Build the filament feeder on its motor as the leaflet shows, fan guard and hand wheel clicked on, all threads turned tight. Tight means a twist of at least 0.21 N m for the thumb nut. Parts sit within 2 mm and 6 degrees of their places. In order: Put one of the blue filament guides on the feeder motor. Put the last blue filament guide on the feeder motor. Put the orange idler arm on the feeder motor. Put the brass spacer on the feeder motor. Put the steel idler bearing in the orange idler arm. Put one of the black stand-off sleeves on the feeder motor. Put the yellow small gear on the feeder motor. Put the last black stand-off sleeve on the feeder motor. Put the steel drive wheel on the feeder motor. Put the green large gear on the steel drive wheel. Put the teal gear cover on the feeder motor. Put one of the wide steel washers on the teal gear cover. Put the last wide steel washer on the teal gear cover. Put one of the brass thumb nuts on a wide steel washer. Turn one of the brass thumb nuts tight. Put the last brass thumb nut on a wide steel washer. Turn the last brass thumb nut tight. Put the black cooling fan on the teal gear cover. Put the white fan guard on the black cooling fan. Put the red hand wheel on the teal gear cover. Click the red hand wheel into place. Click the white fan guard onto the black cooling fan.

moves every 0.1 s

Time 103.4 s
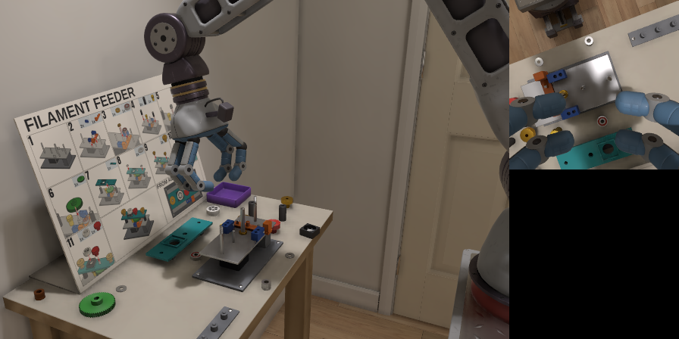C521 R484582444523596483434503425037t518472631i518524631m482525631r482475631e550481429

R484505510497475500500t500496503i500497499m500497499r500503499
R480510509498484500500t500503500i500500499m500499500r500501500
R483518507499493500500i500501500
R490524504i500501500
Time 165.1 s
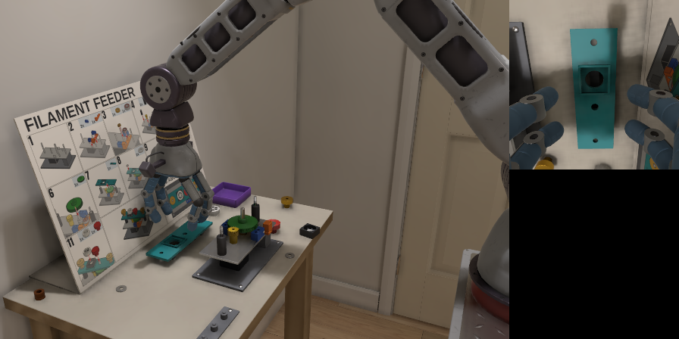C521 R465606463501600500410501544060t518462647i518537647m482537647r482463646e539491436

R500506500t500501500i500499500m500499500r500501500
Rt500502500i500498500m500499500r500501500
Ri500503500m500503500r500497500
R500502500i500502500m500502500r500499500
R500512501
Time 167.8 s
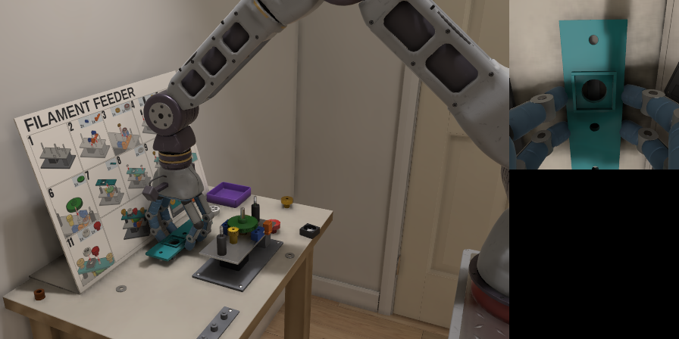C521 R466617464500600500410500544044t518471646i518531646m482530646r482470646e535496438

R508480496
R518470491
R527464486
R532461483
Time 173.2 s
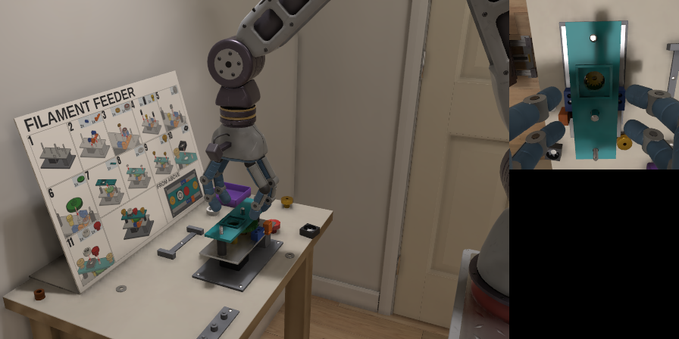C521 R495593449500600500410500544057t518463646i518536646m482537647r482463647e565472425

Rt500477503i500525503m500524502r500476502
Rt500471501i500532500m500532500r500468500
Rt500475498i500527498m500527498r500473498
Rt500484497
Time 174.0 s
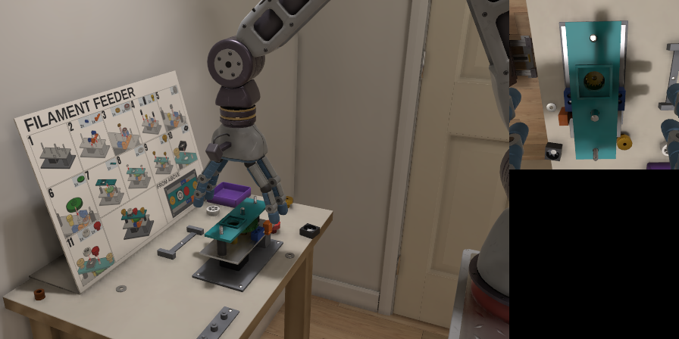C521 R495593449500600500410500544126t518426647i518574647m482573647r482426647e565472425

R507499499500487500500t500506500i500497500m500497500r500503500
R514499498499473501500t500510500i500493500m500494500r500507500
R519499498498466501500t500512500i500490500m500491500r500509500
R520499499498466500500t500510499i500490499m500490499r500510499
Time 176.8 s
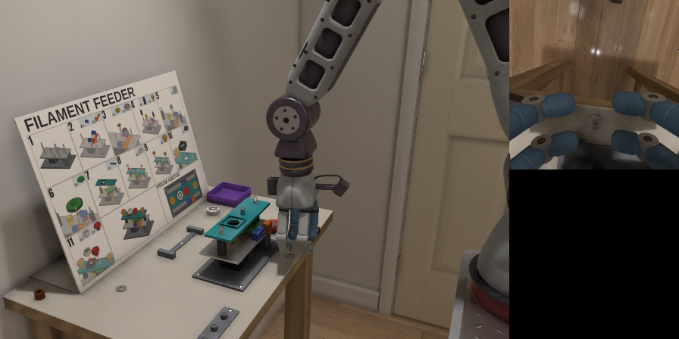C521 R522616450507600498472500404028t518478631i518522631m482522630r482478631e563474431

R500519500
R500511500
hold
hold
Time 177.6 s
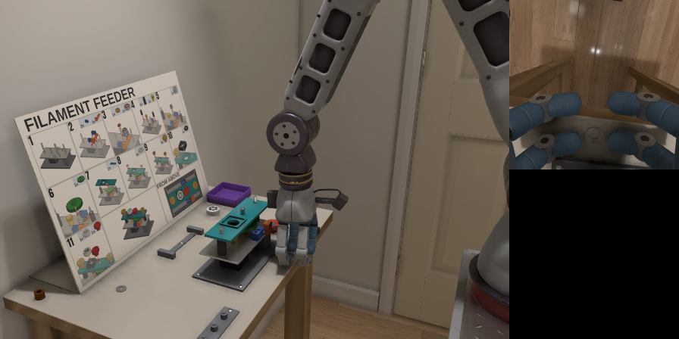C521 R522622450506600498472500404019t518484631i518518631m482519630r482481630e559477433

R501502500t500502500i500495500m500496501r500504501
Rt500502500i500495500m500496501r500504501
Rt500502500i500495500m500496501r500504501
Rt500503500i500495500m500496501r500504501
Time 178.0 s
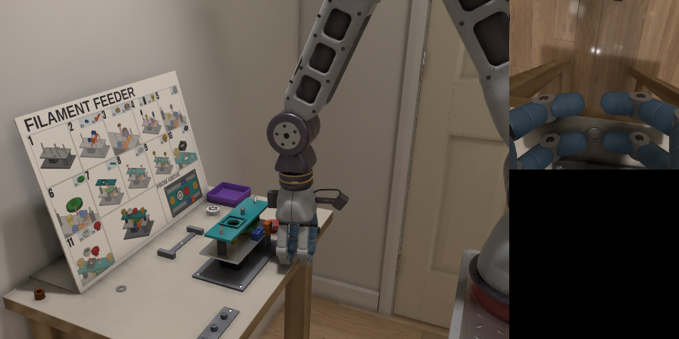C521 R522622450506600498472500404011t518486631i518513631m482515630r482486630e559476433

Rt500503500i500495500m500496501r500504501
R500502500500500499500t500504500i500495500m500500501r500500501
Rt500504500i500495500
Rt500504500i500495500r500499500
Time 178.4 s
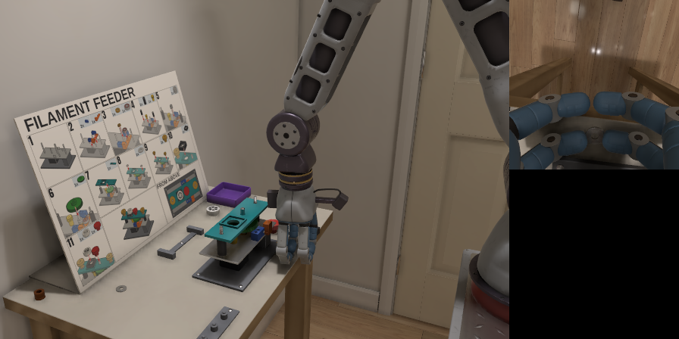C521 R522622450506600498472500404002t518490631i518508631m482514631r482486630e559476433

Rt500504500
Rt500504500
Rt500504499
Rt500501498i500496497m500497499r500502499
Rr500503499
R500500500t500501498i500495497m500496499r500504499
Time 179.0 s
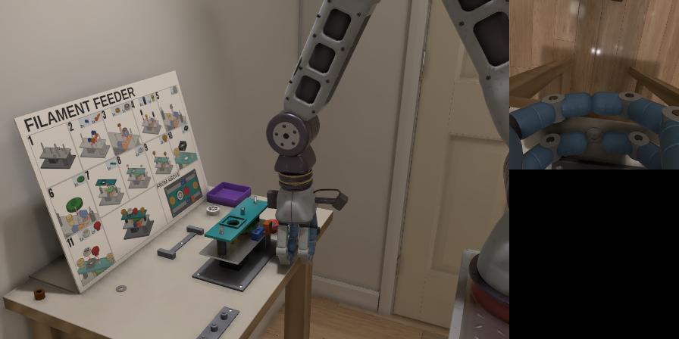C521 R522622450506600498472500404000t518492630i518505630m482514630r482486630e559477433

R500491500
R500479500
R500464501
R496454503
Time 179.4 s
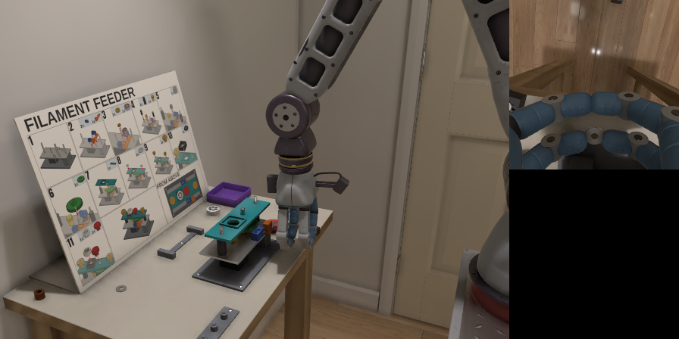C521 R522612450507600498472500404000t518492630i518505630m482514631r482486631e565473430

R488451508
R479456515
R470466522
R467477524t500501499
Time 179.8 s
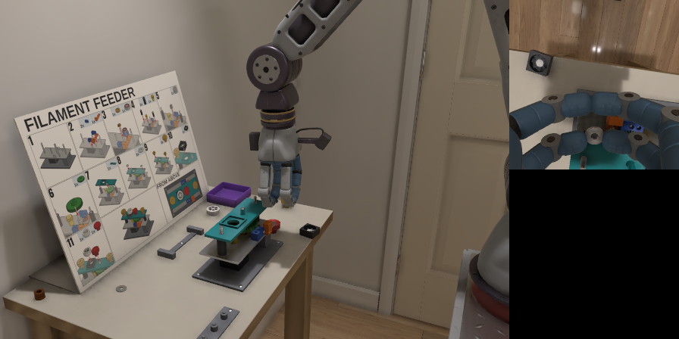C521 R514596456507600498472500404000t518492630i518505630m482514631r482486631e572469428

R472491520
R481499513i500497498
R491503506
R497501502
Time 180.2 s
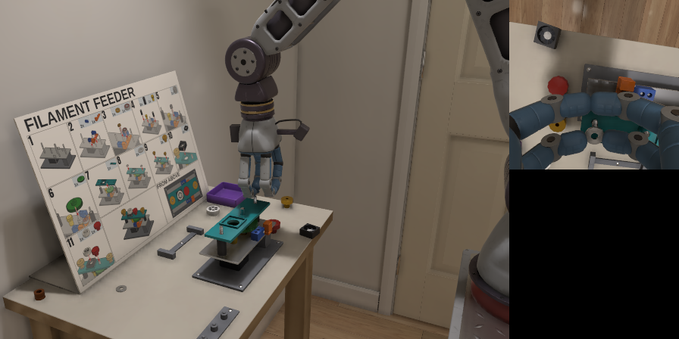C521 R506594462507600498472500404000t518492630i518504630m482514631r482486631e567472431

hold
R500500500
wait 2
R501502499t500501499
R502503499
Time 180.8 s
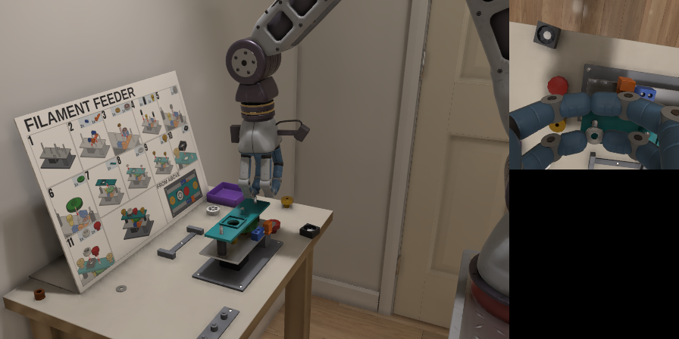C521 R506595462507600498472500404000t518491630i518504630m482514631r482486631e567472431

R502503499
R501503500
R500504500
R500507500
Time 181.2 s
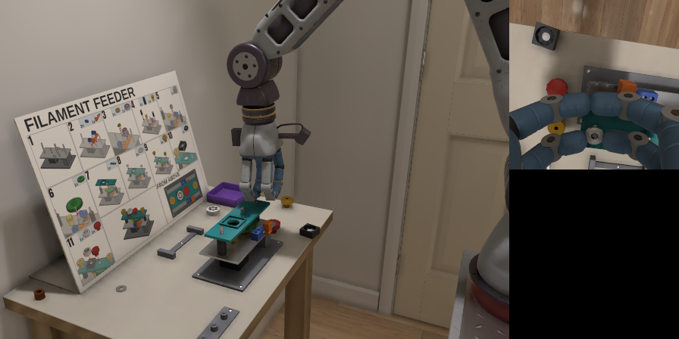C521 R507596462507600498472500404000t518491630i518504630m482514631r482486631e567472431

R500509500
R500509500
R500506500i500498499
hold
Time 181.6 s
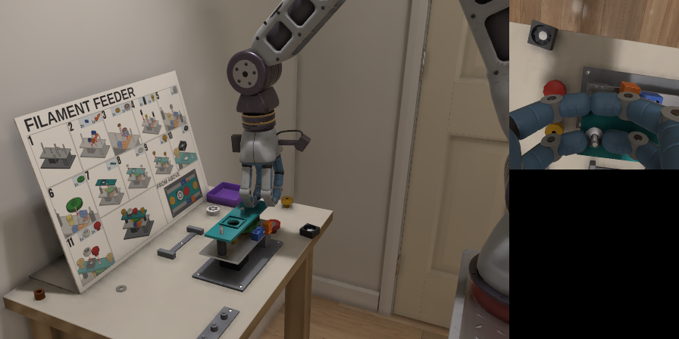C521 R506599462507600498472500404000t518491630i518504630m482514631r482486631e565473432

hold
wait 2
Rt500498500i500503500m500499499r500501499
Rt500492501i500511501m500503500r500497500
Rt500488500i500516500m500506500r500494500
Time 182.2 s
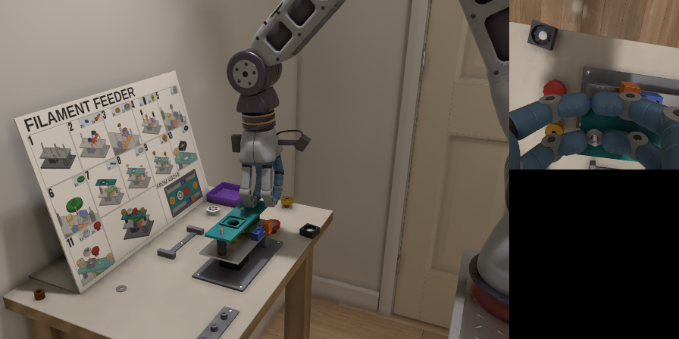C521 R506599462507600498472500404000t518490630i518506630m482514630r482486630e565473432

Rt500490500i500514500m500506500
hold
Rm500502500r500498500
Ri500501500
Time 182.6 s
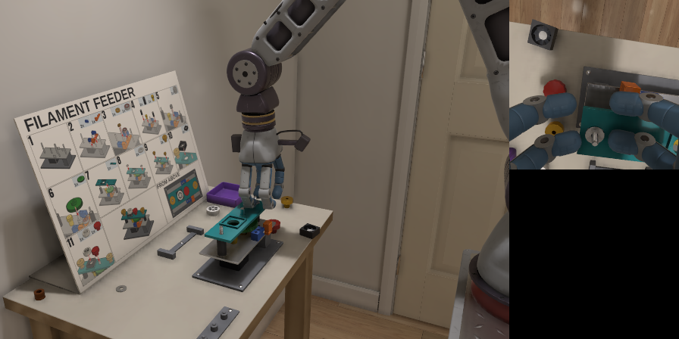C521 R506599462507600498472500404026t518479630i518521630m482520630r482480631e565473432

Rt500501500
Ri500499500
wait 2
R497488497500499500500t500498500i500502500m500502500r500498500
R490478493
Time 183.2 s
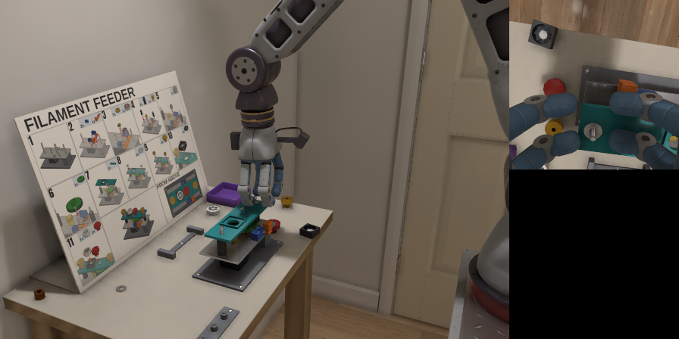C521 R506596461507600498472500404026t518479630i518521630m482521630r482479631e565473432

R474481483500498500500
R458494475500496500500
R448506468500495500500
R446513467500495500500
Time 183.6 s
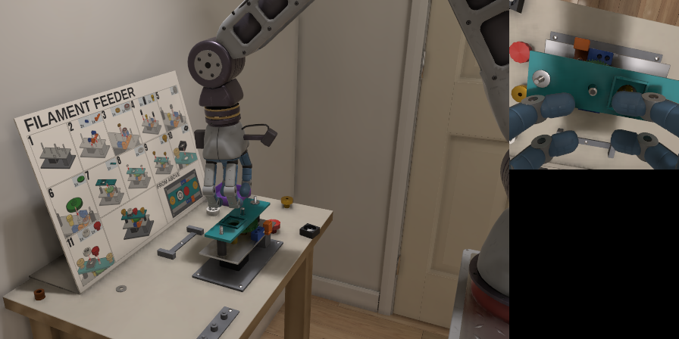C521 R488594451507600499477500403029t518478630i518522630m482522630r482478631e559476428

R446517466500496500500
R447517467500496501500
R447516466499495501500
R447516467499495501500
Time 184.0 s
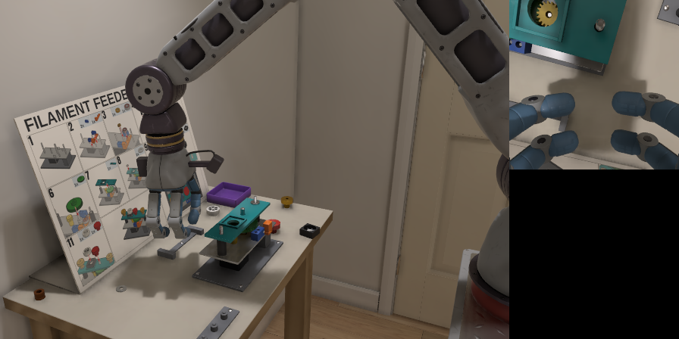C521 R466601437507600499484500401029t518478630i518522630m482522630r482478631e542486424

R448519468500496501500
R454522471500496501500
R468524480
R482523489
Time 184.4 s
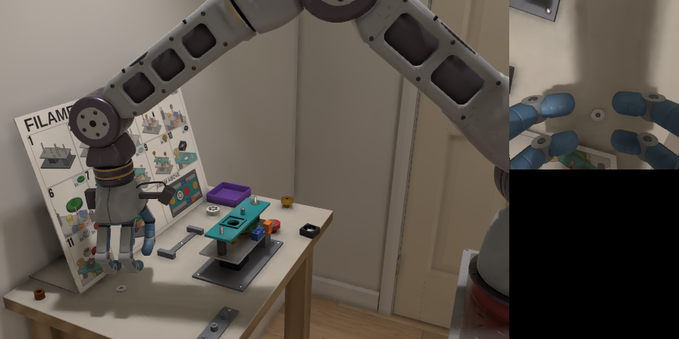C521 R450610427507600499488500401029t518478630i518522630m482522630r482478631e527499419

R493515496500499501500
hold
hold
hold
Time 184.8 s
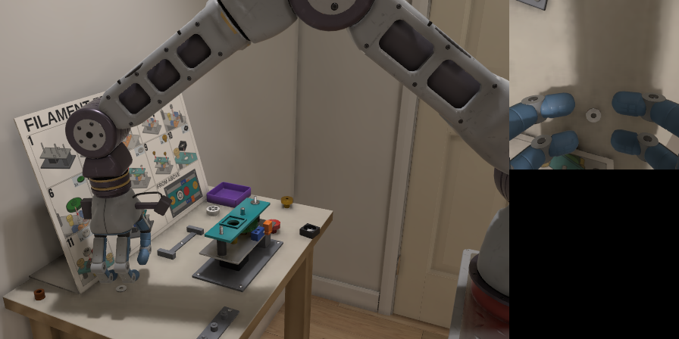C521 R449613427507600500489500401029t518478630i518522630m482522630r482478631e525502419

R501512501
R501523501499501500500
R501526501
R500518501500500500500
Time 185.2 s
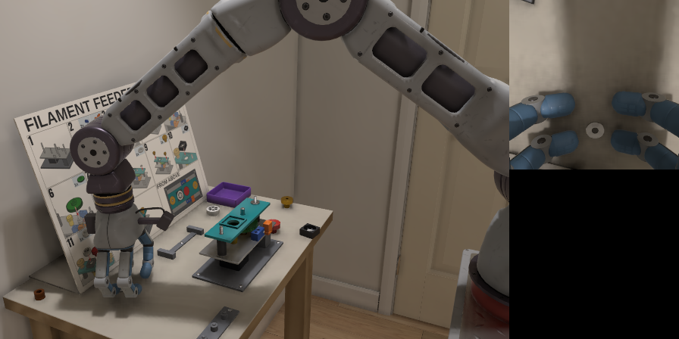C521 R449620427507600499488499401029t518478630i518522630m482522630r482478631e523505419

R500511500
hold
hold
Rt500505500i500497500m500497501r500503501
R500502500t500506500i500495500m500496501r500504501
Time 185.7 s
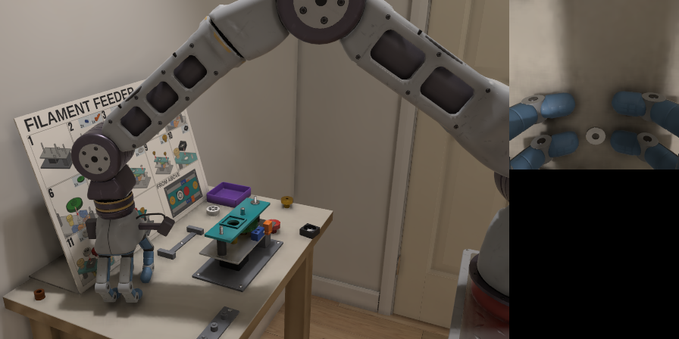C521 R449622427506600499489500401027t518479630i518522630m482521630r482479630e522506419

Rm500496501r500504501
Rt500503500i500495500m500496501r500504501
Rt500502500i500495500m500496501r500504501
Rt500502500i500495500m500496501r500504501
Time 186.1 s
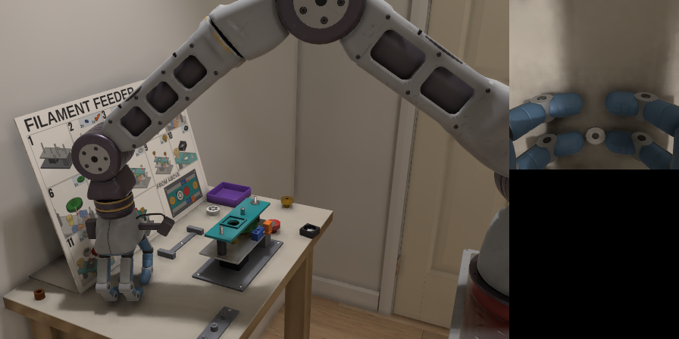C521 R449622427506600499489500401016t518484630i518516630m482516630r482484630e522506419

Rt500503500i500495500m500496501r500504501
Rt500503500i500495500m500496501r500504501
Rt500504500i500495500m500496500r500504500
R501503500t500504500i500495500m500501500r500499500
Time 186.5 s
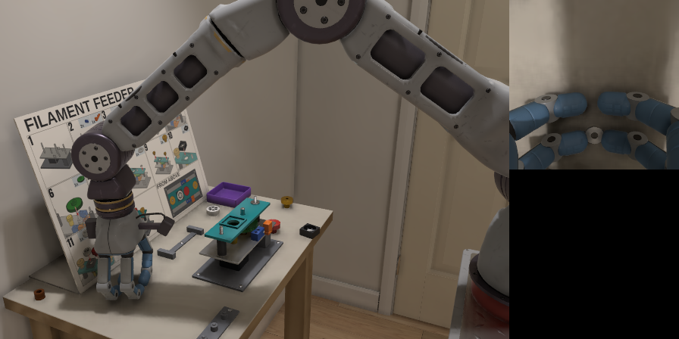C521 R449622427506600499489500401007t518488631i518510630m482514631r482486631e522506419

Rt500504500i500495500
Rt500504500i500495500
Rt500504500
Rt500504500
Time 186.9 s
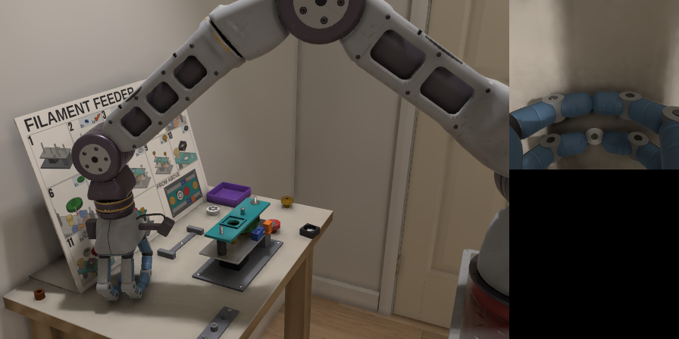C521 R449622427506600499489500401000t518492631i518506631m482514629r482486629e522506419

Rt500500499m500500501
Rt500501498i500496497m500498500r500502500
hold
R501499500i500496498m500497500r500503500
R502488500
R506476501
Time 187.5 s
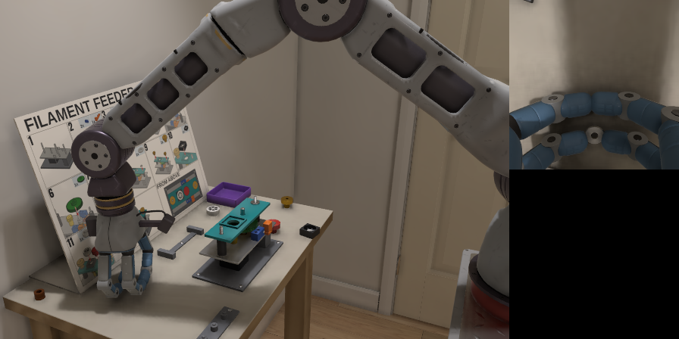C521 R449621427507600499489500401000t518492630i518505631m482514630r482486630e522505419

R517463503500498500500
R530459505500496500500
R543461508500495500500
R550468509500494499500
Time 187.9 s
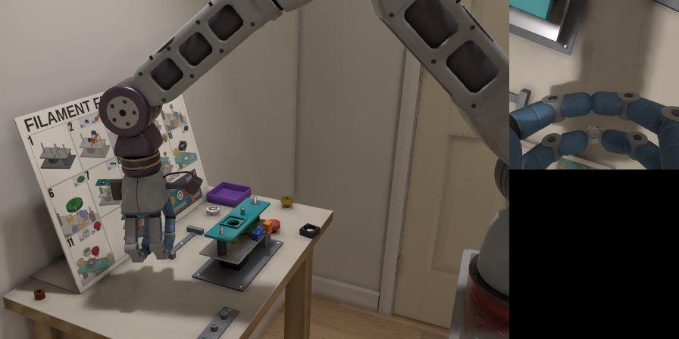C521 R460606429506600499493500400000t518492630i518505631m482514631r482486630e535491420

R553470510500494499500
R552471509500494499500
R551474510500494499500i500497498
R546481509500494499500
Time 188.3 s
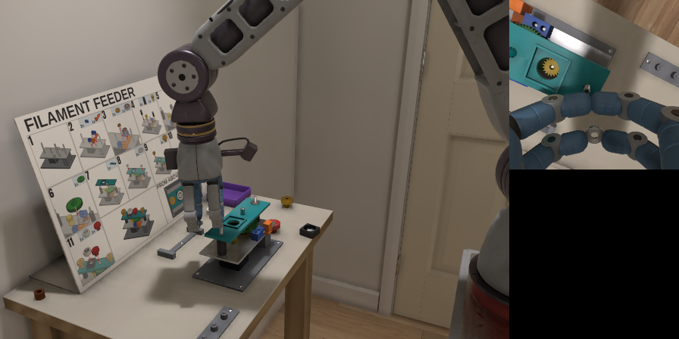C521 R482594432507600500502500400000t518492630i518505631m482514631r482486630e554477420

R534496506500496500500t500501499
R520508503500497500500
R508509502500499499500
hold
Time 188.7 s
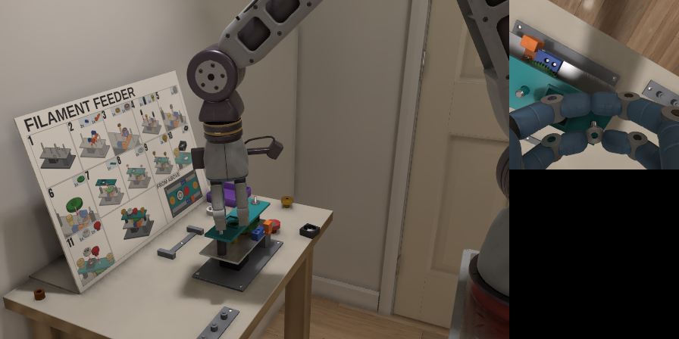C521 R492594434507600500506500400000t518492630i518504630m482514631r482486630e561474420

hold
hold
hold
R499502500
R499504501i500498498
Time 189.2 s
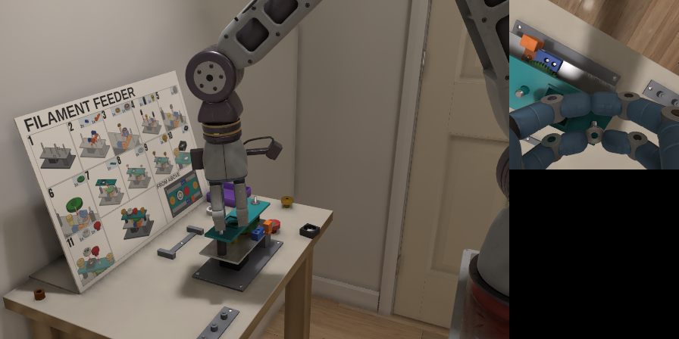C521 R492595434507600500506500400000t518492630i518504630m482514631r482486630e560474420

R499506501
R500506500
R500508500i500498499
R500509500
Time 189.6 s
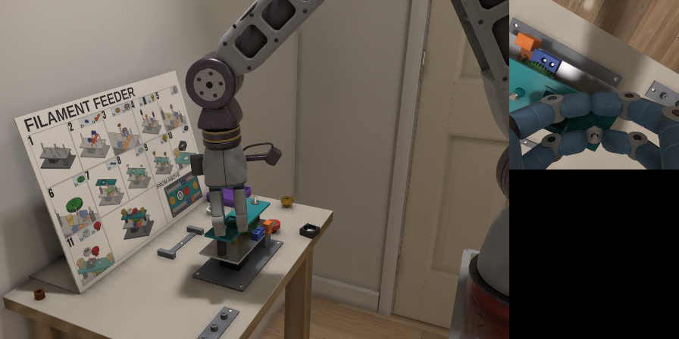C521 R491598434507600500506500400000t518492630i518505630m482514631r482486630e558475421

R500507500
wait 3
Rt500500499i500499499m500498499r500502499
Rt500495500i500506500m500501499r500498499
Rt500489501i500514501m500505500r500495500
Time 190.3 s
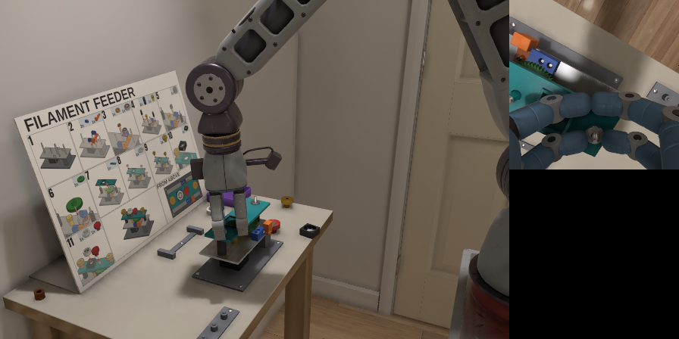C521 R491599434507600500506500400000t518490630i518506630m482514630r482486630e557475421

Rt500489501i500515501m500506500r500494500
hold
Rm500503500
hold
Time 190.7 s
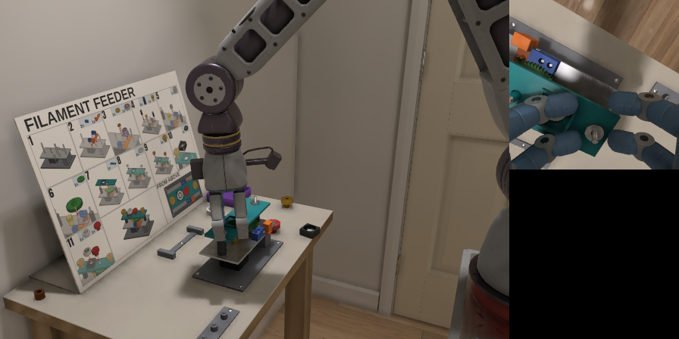C521 R491599434507600500506500400025t518480631i518520631m482519630r482481630e557475421

hold
Rt500501500
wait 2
R500492500
R500484500
R500481500
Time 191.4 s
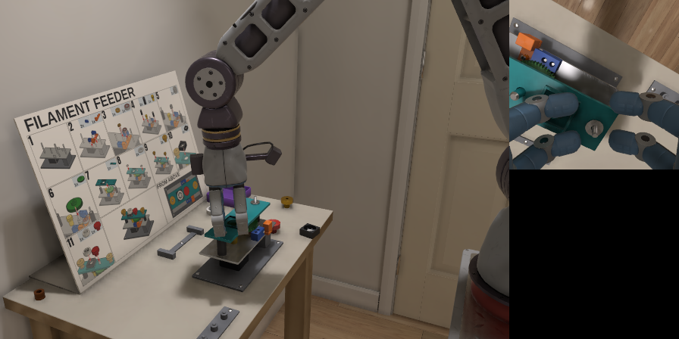C521 R491596434507600500506500400024t518480631i518520631m482520630r482480630e559474420

R500484500
R500490500
R500496500
hold
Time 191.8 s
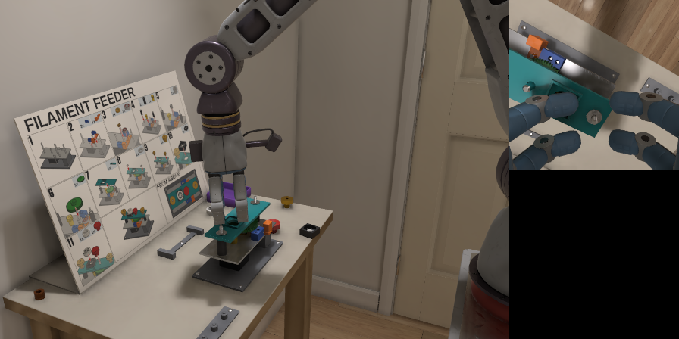C521 R491591434507600500506500400024t518480631i518520631m482520630r482480630e562473420

hold
Rt500498502i500502502m500502502r500498502
Rt500487511i500513511m500513511r500486511
Rt500469517i500532517m500533518r500467518
Rt500458514i500541514m500542514r500458514
Rt500464506i500536506m500537506r500463506
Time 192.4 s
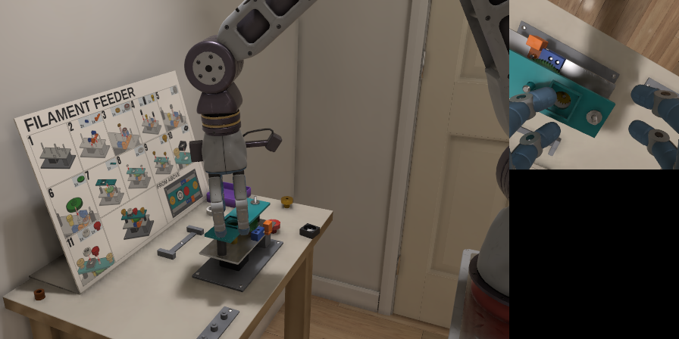C521 R491591434507600500506500400081t518452648i518549648m482549648r482451648e562473420

Rt500474499i500525499m500525499r500475499
Rt500487498
hold
hold
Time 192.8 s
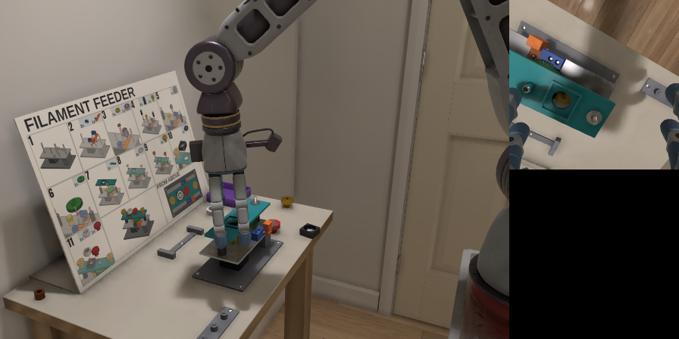C521 R491591434507600500506500400126t518426647i518573647m482573647r482427647e562473420

R504497509500497499500t500506500i500497500m500497500r500503500
R509495520500494498500t500510500i500493500m500493500r500507500
R515499534500490498500t500512500i500490500m500491500r500510500
R519506544501488497500t500509499i500490499m500490499r500510499
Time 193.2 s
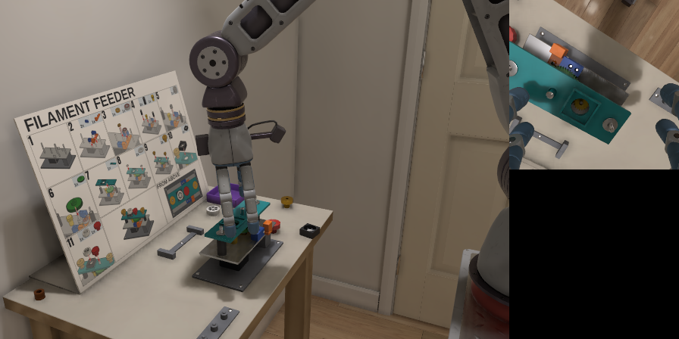C521 R494590440509600501512500401118t518434647i518568647m482568647r482432647e563473423

R522511549501487496500t500507499i500490499m500490499r500510499
R522512550502487496500t500505500i500490500m500490500r500510500
R523512550502488496500t500505500i500489500m500490500r500511500
R523512550502489497500t500506500i500489500m500489500r500511500
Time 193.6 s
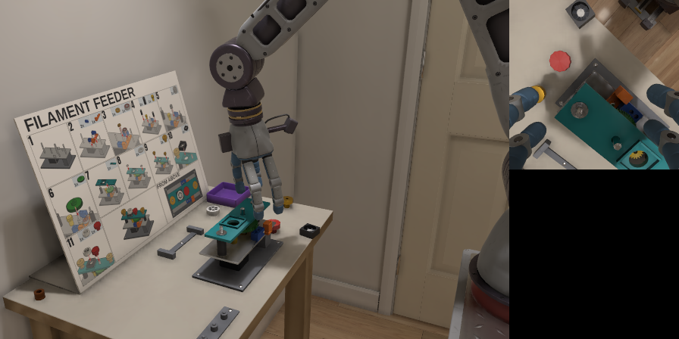C521 R503594460513599504530500404097t518443647i518555647m482556647r482445647e563474430

R523512549501492498500t500507500i500488500m500489500r500512500
R523512549501495499500t500507500i500488500m500489500r500512500
R523513548501497499500t500508500i500488500m500489500r500512500
R523513548t500508500i500488500m500488500r500512500
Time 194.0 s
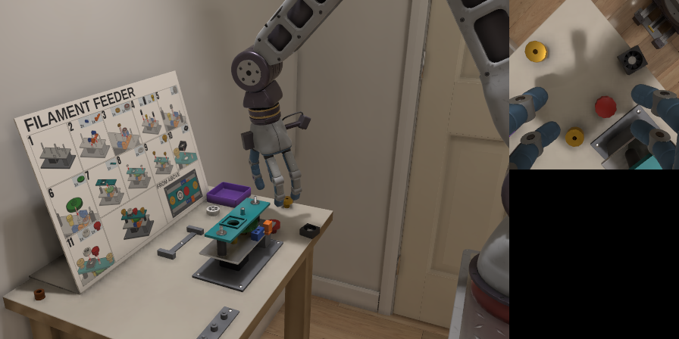C521 R513599480515599506539499408074t518451647i518541647m482543647r482459647e564476440

R523512547t500508500i500488500m500488500r500512500
R522511545t500508500i500495500m500489500r500505500
R517509536t500509500i500495500m500495500r500505500
R512507526t500510500i500497500m500496500r500503500
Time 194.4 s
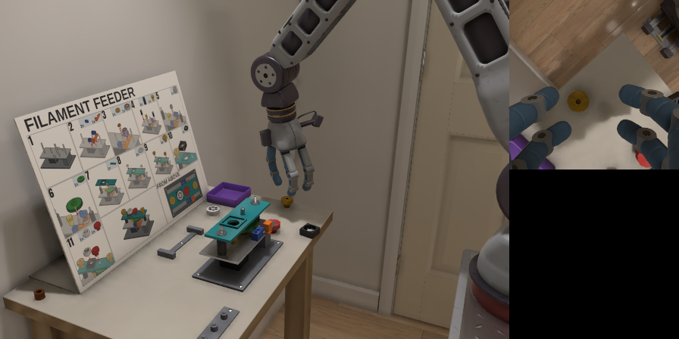C521 R523605500516599506540500408052t518463647i518530647m482529647r482470647e565479450

R507503513i500499500m500499500r500501500
R503501505t500504499i500492498m500491498r500508498
Rt500501500i500499500m500499500r500501500
Rt500503500
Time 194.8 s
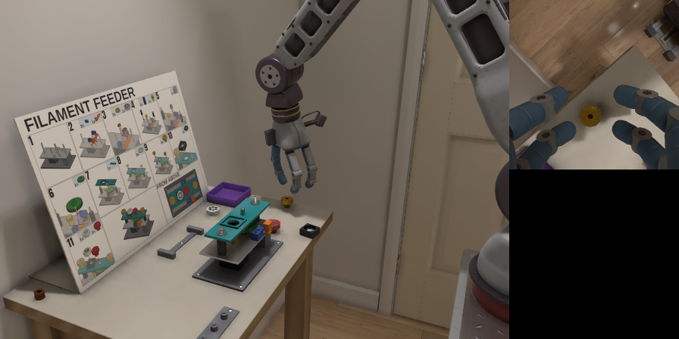C521 R525606503516599507540500408040t518470646i518526646m482525646r482474646e565480452

Rt500506499i500494499m500494499r500506499
Rt500501500i500501500m500502500r500499500
R499506501t500501500i500498500m500499500r500502500
R498517503i500504501m500504501r500496501
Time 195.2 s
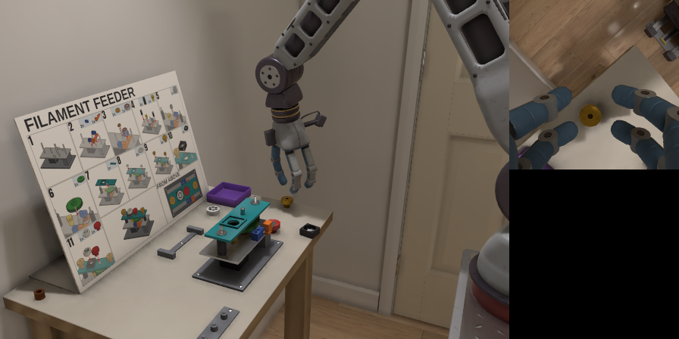C521 R525606503516599507540500408036t518473646i518524646m482524646r482476646e565480452

R498525504
R499523503m500502500
R500515501
R500507500
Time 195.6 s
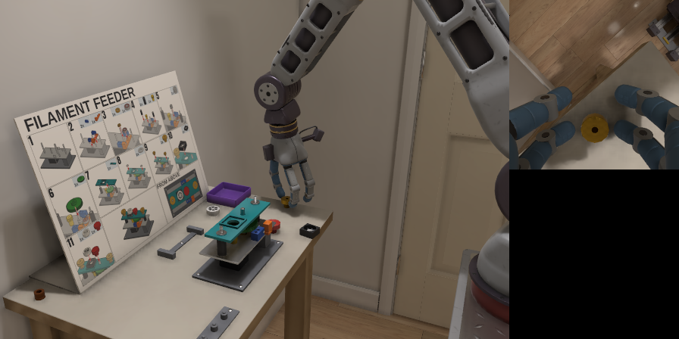C521 R524615505516599507540500408038t518473646i518527647m482527647r482473647e560484456

hold
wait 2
Rt500503500i500496500m500497500r500504500
Rt500506500i500493500m500493500r500507500
R500501500t500509500i500490500m500490500r500510500
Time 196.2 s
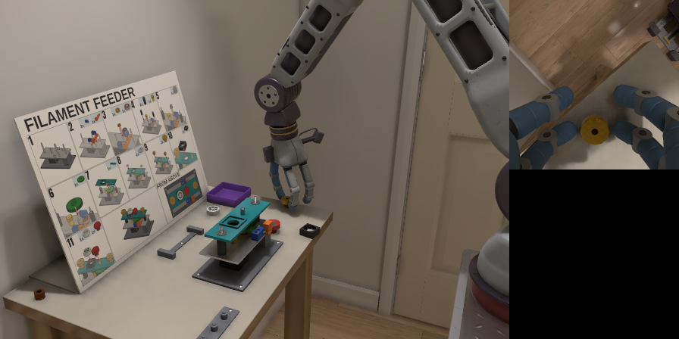C521 R524615505516599507540500408032t518476646i518524647m482524647r482476647e560484456

Ri500495500m500495500r500505500
Ri500495500m500499500r500502500
Rt500499500i500498499m500497499r500503499
R500500500t500502499i500493498m500492498r500508498
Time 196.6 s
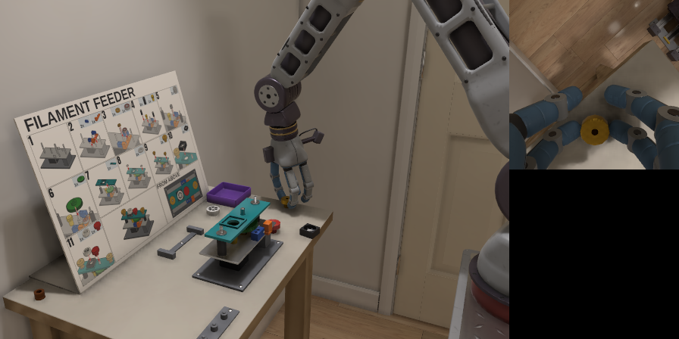C521 R524616505516599507540500408019t518482646i518517646m482521647r482480647e560484456

Rt500506498i500490496m500487496r500513496
Rt500508497i500489496m500485495r500515495
hold
hold
